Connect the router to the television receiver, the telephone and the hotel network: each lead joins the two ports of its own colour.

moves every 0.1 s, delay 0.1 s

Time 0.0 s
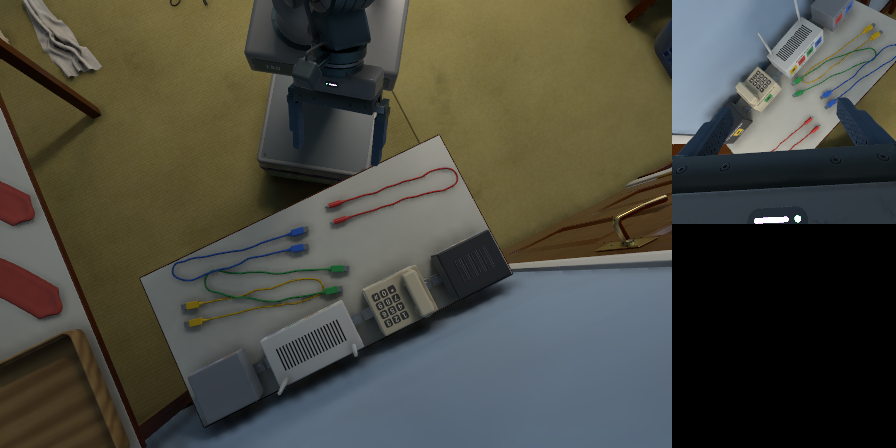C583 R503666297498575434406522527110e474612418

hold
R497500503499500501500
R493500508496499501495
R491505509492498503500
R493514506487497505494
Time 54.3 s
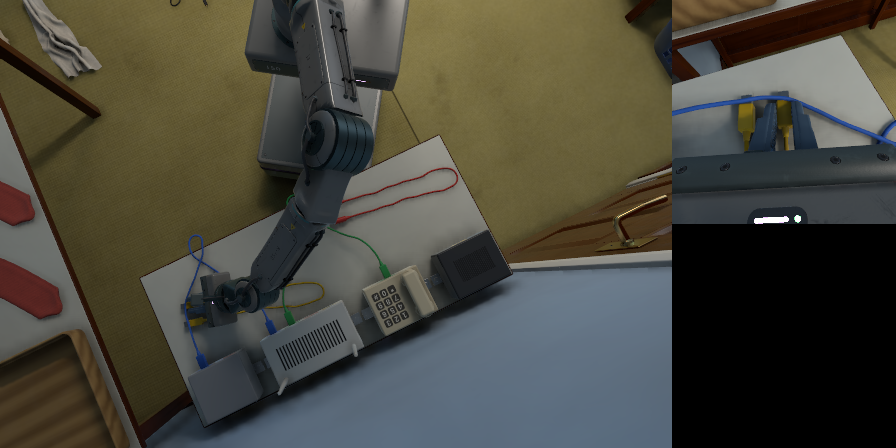C583 R419771237425564486481499598015e502683306

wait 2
R509492502499498499500
R518484504500495499500
R525479506500489500500
R525482506500484501500
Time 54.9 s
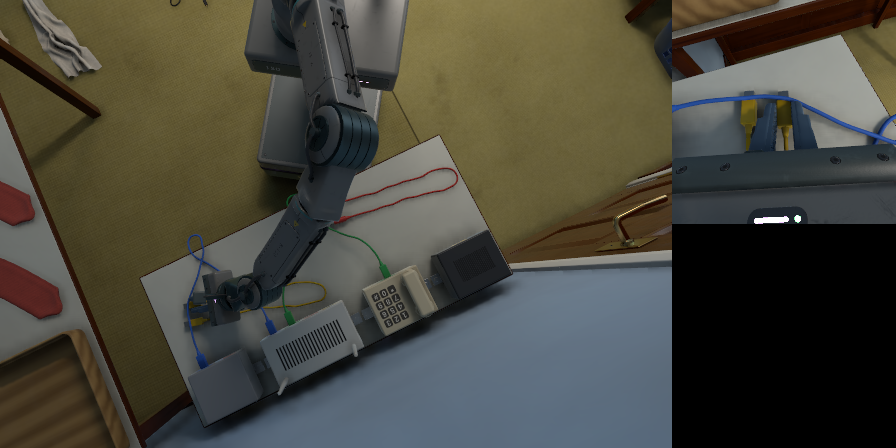C583 R422768237426565483477500597015e505679308

R525485507500481500500
R525487507500481500500
R526489507500481500500
R527490506500480500500
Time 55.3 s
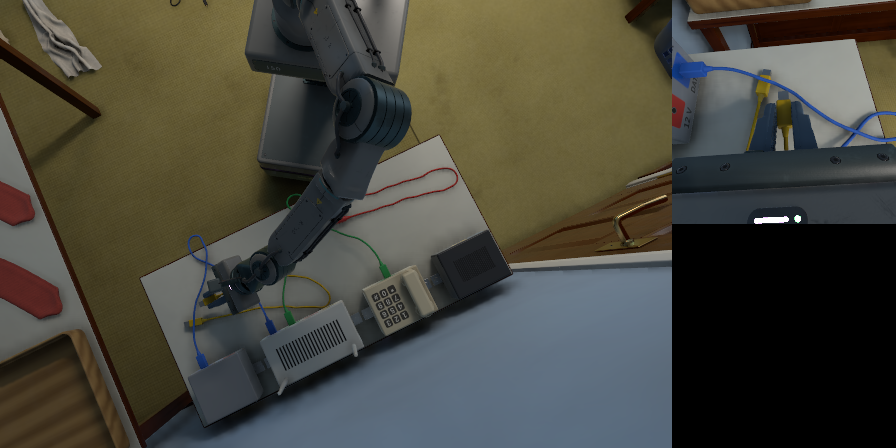C583 R432761240432564464454500589015e517670315

R527490507500480500500
R527491507501481500500
R528493507501481500500e522497514
R528494507500480500500e520499513
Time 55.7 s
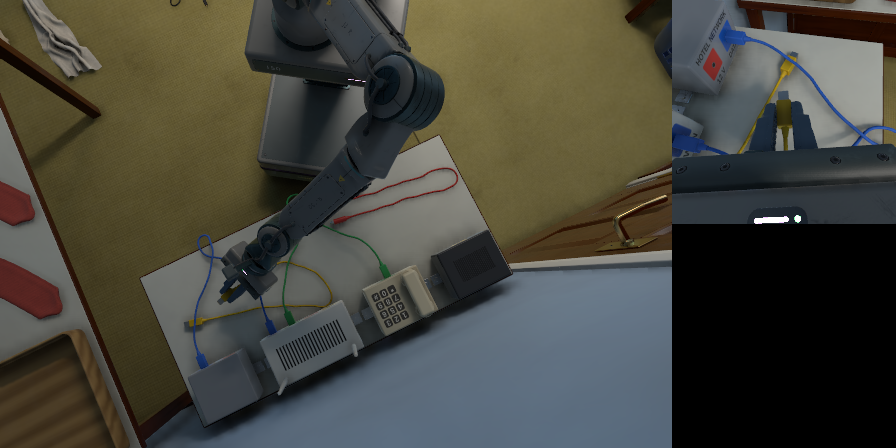C583 R444757243445564447431500572015e528667321

R528494507500480500500
R528495507500481500500
R528496506500481500500
R529497506500480500500
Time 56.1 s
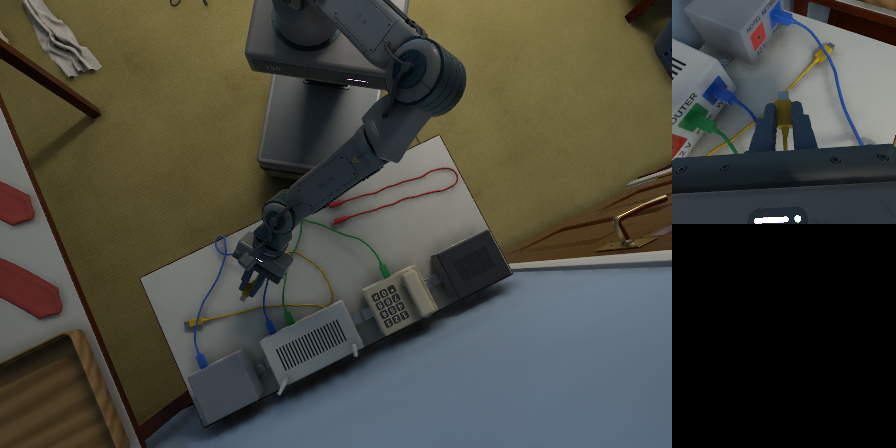C583 R455754245462564434413500550015e536666327

R530498506500480500500
R529498506500481500500
R529500505500480499500
R529501504500480499500
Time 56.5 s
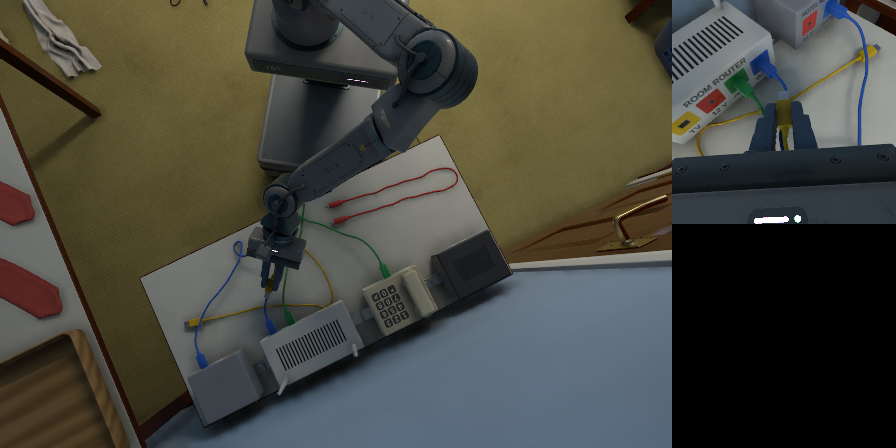C583 R468753248481564426403500524015e540666330

R529502504501480500500
R530503503501481500500
R530505501500481500500
R529508498500480500500
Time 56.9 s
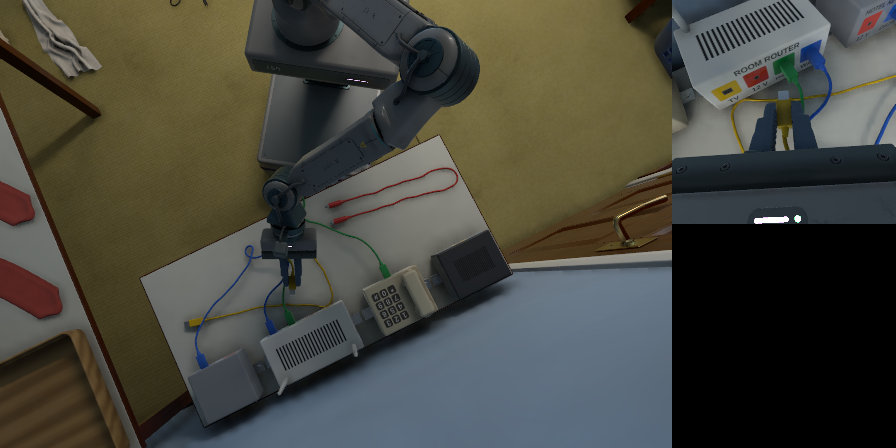C583 R480754249503565424400500496015e541666330

R527511495500480500500
R524513493500481499500
R518514491500484499500
R512514491500488500500e494517488
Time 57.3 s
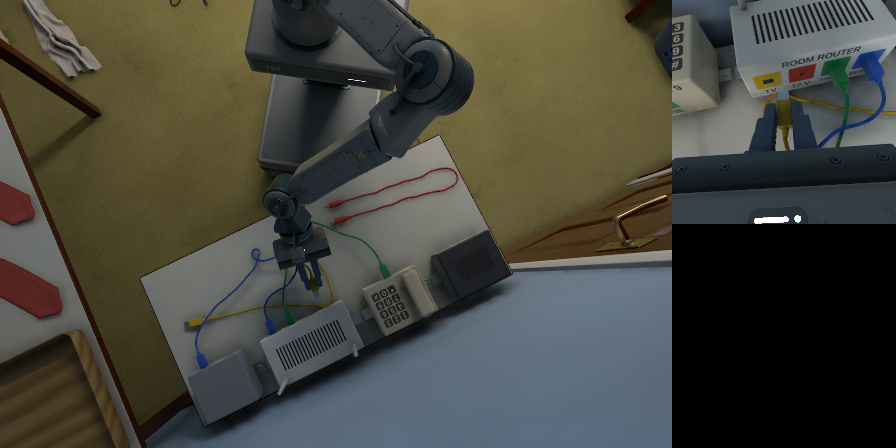C583 R491758247524564427405500468015e539670327

R507508494500493500500e498512493
R502503498
hold
hold
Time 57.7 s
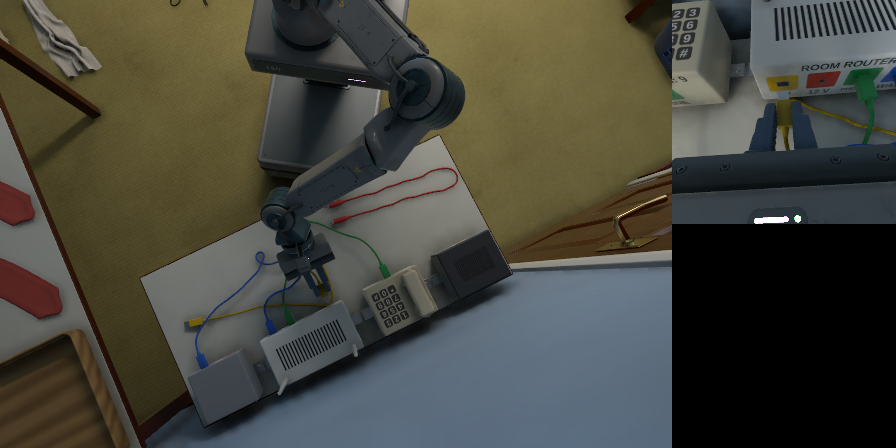C583 R495762245533564431410500457015e537674323

R501501498500499500500
R502502496
R503502494500499500500
R504500492
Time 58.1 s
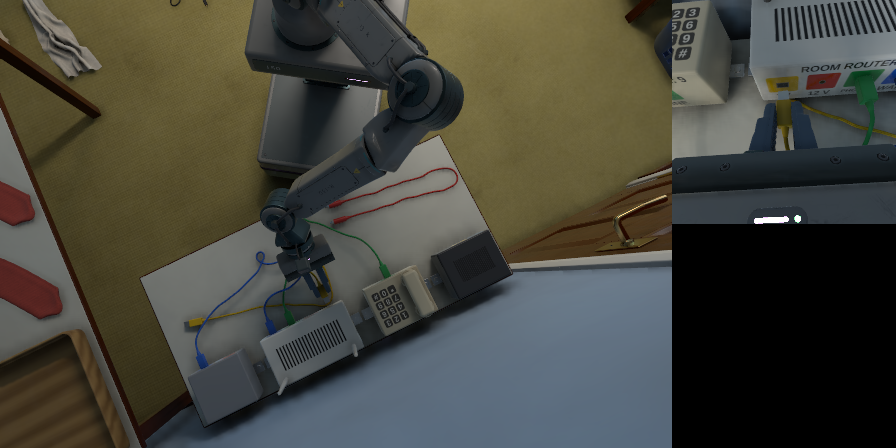C583 R495762244533564431410500457015e537675323

R504499492
R504500492
R504501492
R505501490
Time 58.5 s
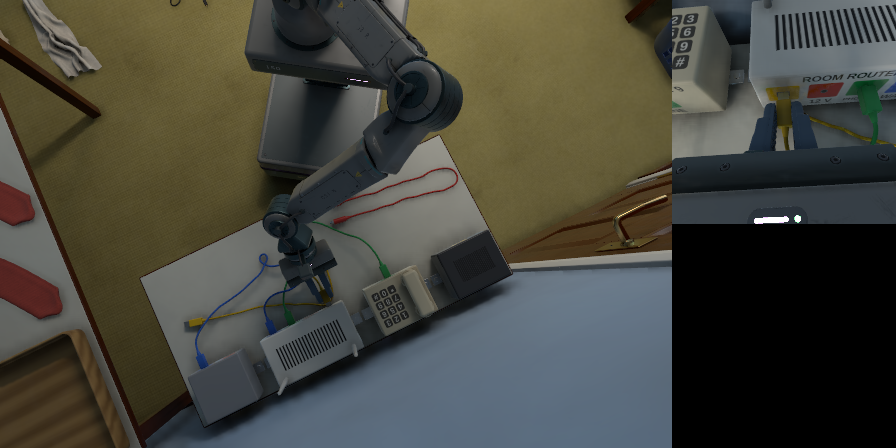C583 R496762241534564431410500456015e537675323

R505501489
R506501488
R504501490
hold
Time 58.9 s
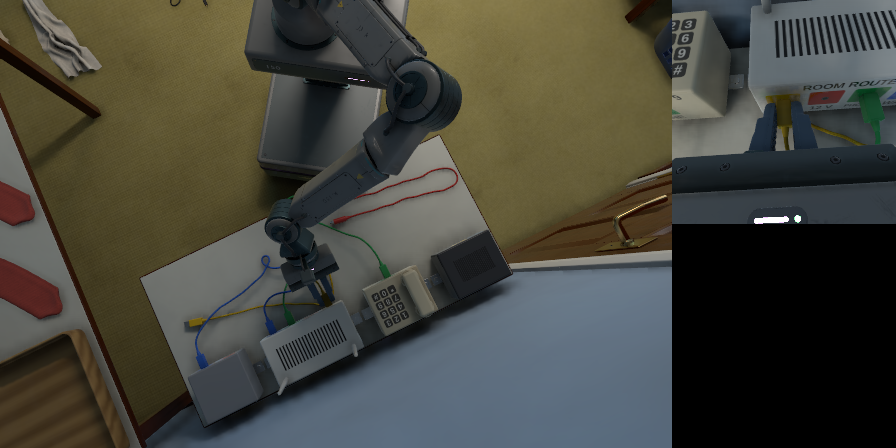C583 R497762239533565432410500456015e537676322

R503501494
R501501496
R500501499
R499501502
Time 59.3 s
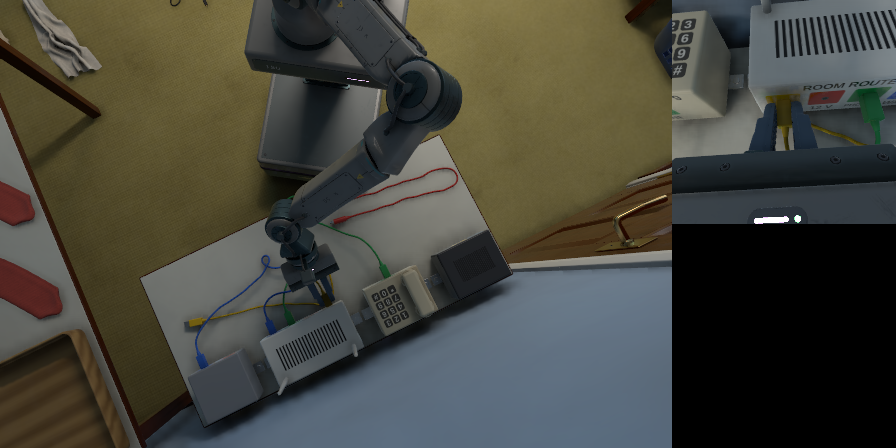C583 R497762239533565432410500456015e537675322

hold
hold
R500500502500499500515
hold
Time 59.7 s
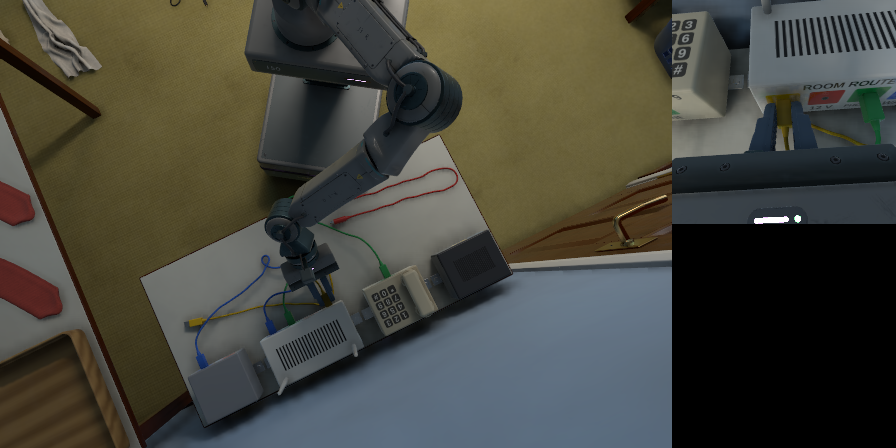C583 R497762239534564431410500456015e537676322

hold
hold
hold
R499500501
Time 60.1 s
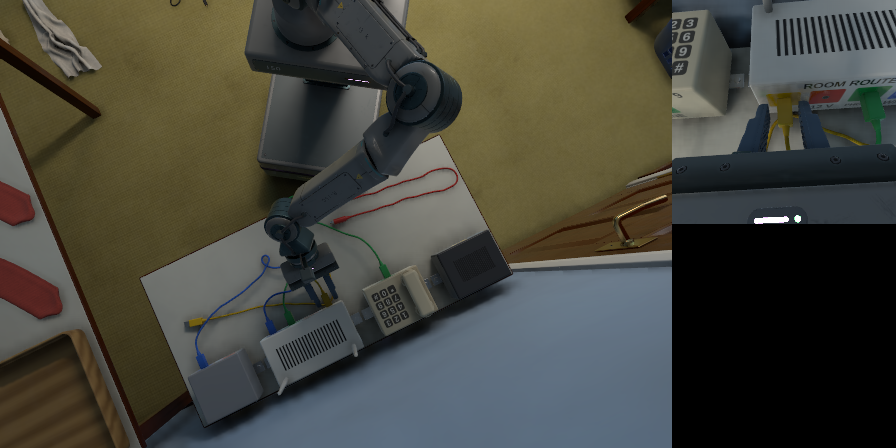C583 R497762240534564431410500456030e537676322

R498499500500501500500
R494492505500503500500
R489484510500507500500
R482481511500512500500
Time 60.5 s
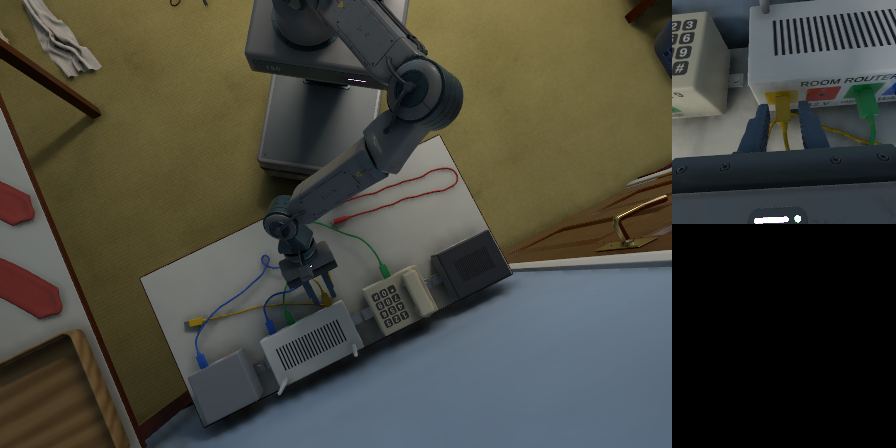C583 R495760241532564430409500458030e537674323

R478483508500517500500
R475487504500519500500
R473489501500520500500e506493509
R471491499500520500500
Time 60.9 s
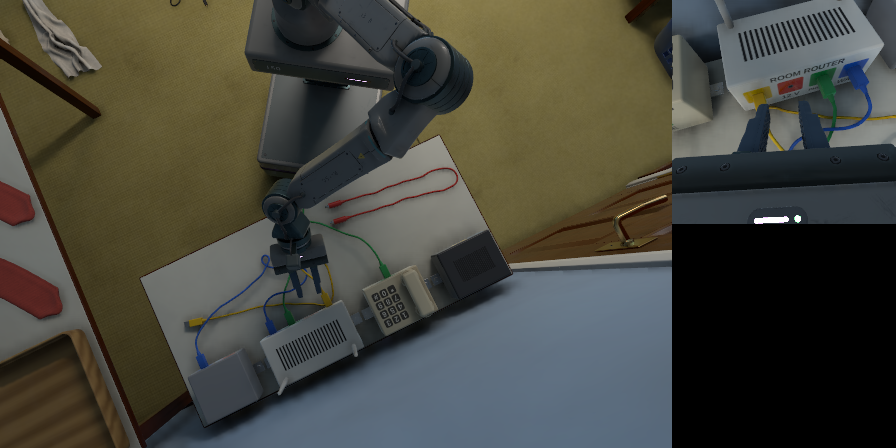C583 R486754244515564425402500481030e539668327

R471493498500520500503
R471495496500520500500
R471496495500520500500
R471498494500519500500
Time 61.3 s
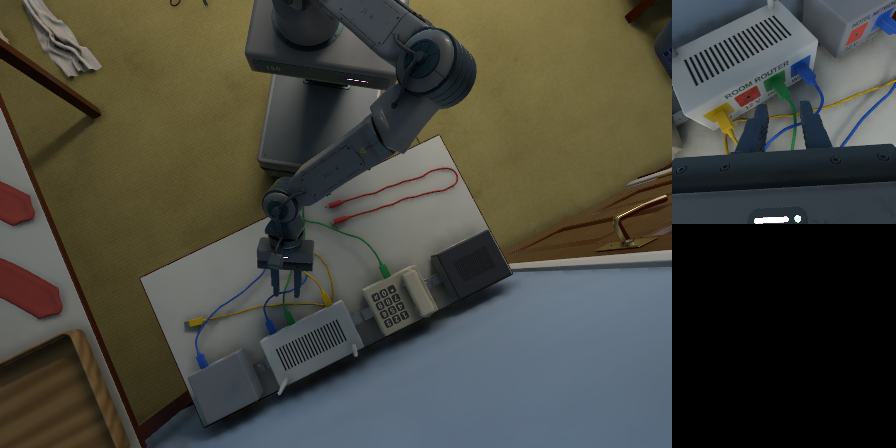C583 R474751243493564424400501510033e539666329

R471498494500519501500
R471499493500520501500
R471500493500520500500
R471501492500520500500
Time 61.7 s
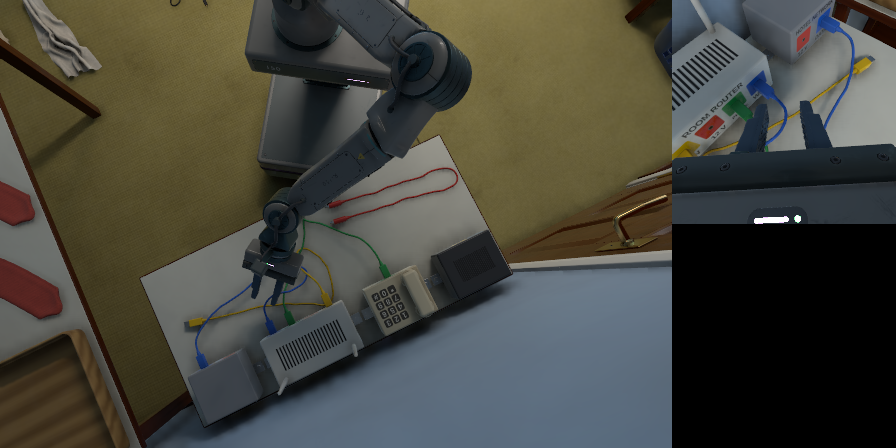C583 R462751240472564429407500537033e537665328

R471501492500520500500
R472502492500520500500
R472503492500519500500
R472503491500519500500
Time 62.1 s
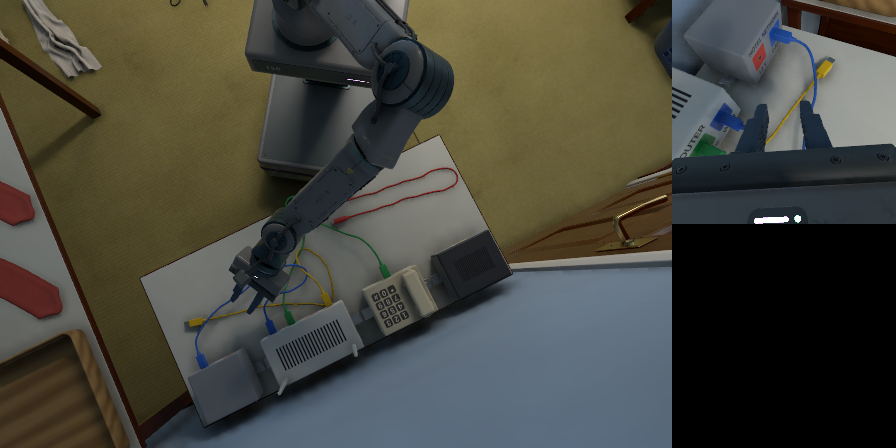C583 R450752237453565440421500562033e530663324

R472504491500520500500
R472505491500520500500
R473505491500520500500
R473506491500520500500
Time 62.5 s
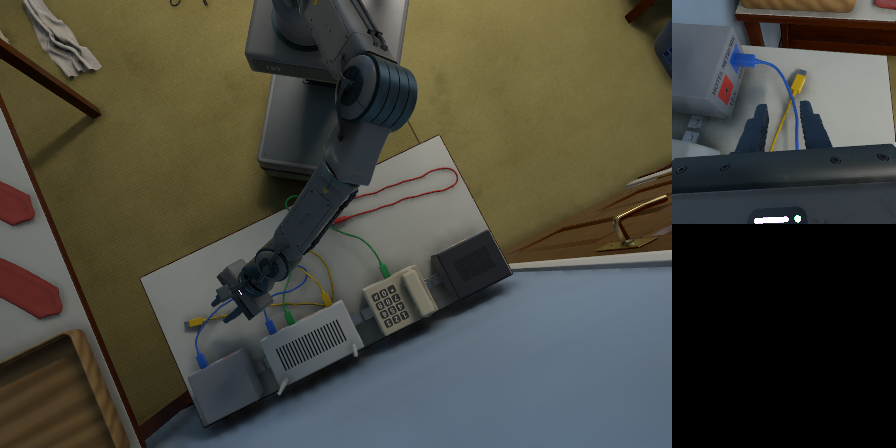C583 R439754233438565455442500581033e516662318

R474507491500519500500
R474509491500519500500
R476510491500519500500
R480512493500516500500
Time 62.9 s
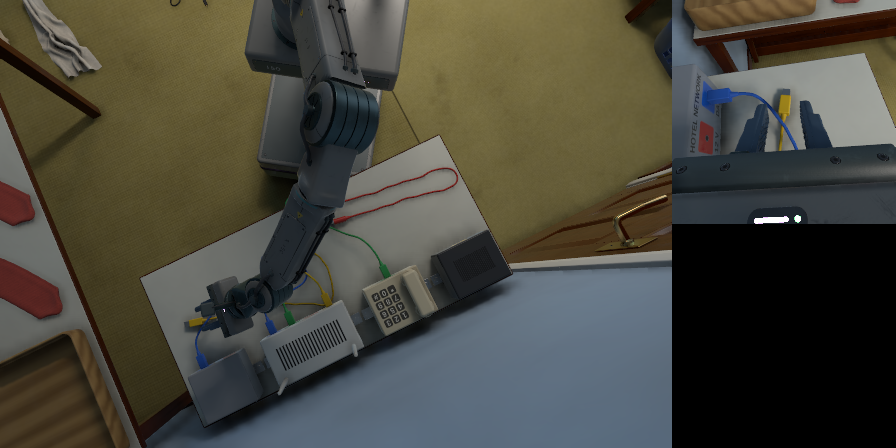C583 R428757230428565475467500594033e503668311

R486512495500511500500
R493507498500506500500
hold
hold
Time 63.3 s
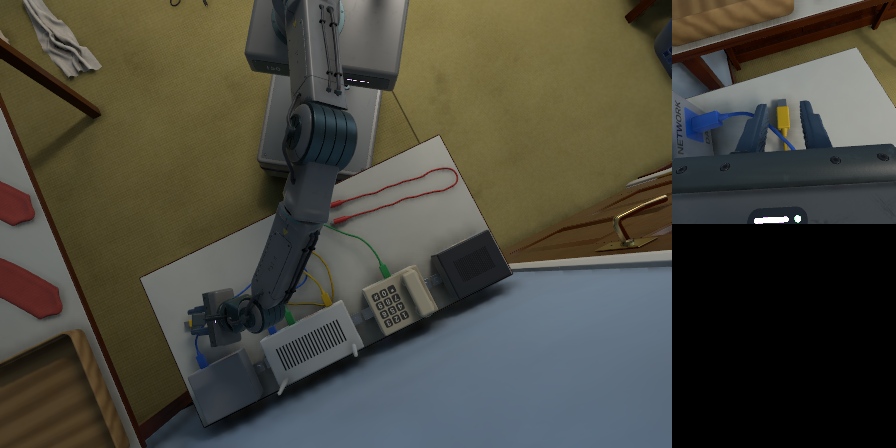C583 R423760228425565485481500598033e496678307

R500500500
R498501499
R490507497500499501500
R483513495
R485518495
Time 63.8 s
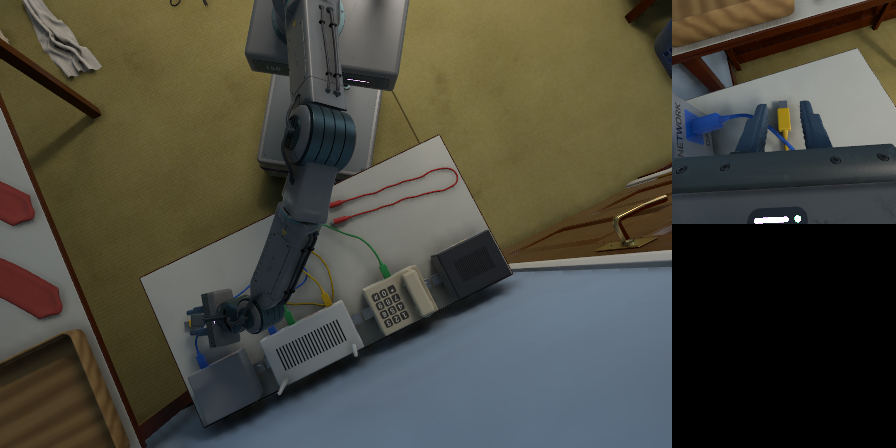C583 R422761227425565485480500598033e495679306

R493518497
R502515499
R506511501
R507507501
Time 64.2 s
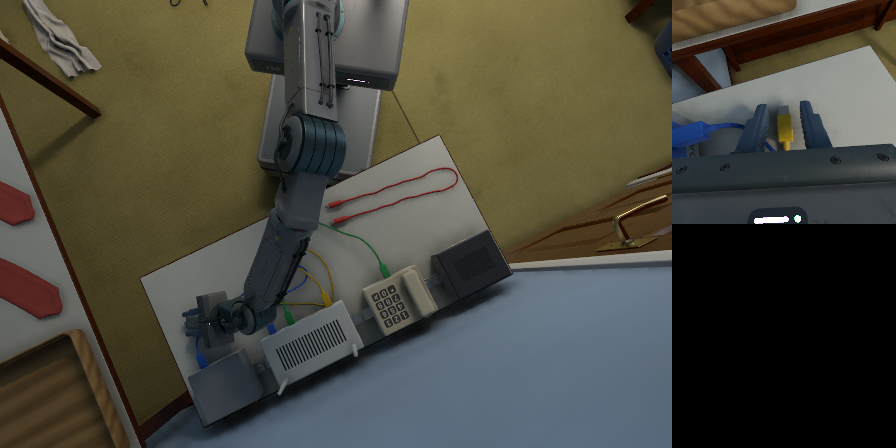C583 R418768226425564485480500598033e492686305

R508506502
hold
hold
R500500500
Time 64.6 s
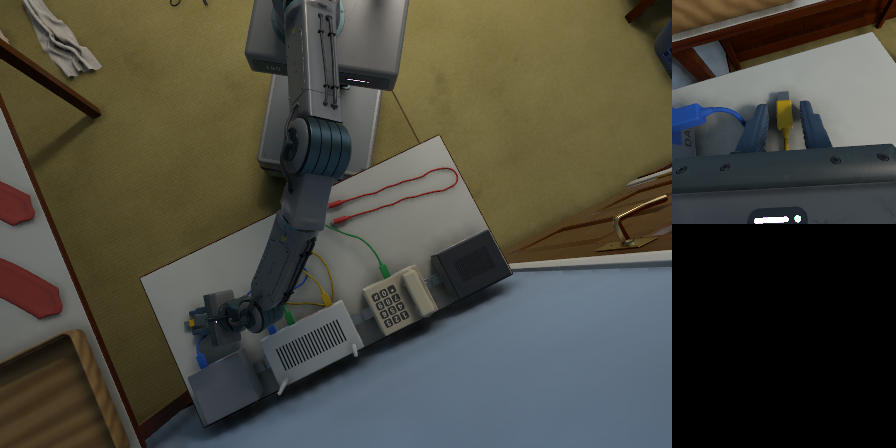C583 R421771226425564485480500598033e494687305

R500500500500500500467
hold
hold
hold
